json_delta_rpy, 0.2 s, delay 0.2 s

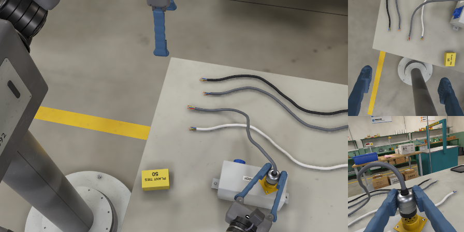R 724 88 144, 27 96 -7, 96 -27 1, 24. L 399 287 361, 0 0 -100, 16 -99 0, 124. Camera 638 -319 1110, -18 45 -87, 96 28 -5

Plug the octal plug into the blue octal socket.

{"right": {"position": {"x": 0.1, "y": 0.2, "z": 0.3}, "grip": 0.00}}
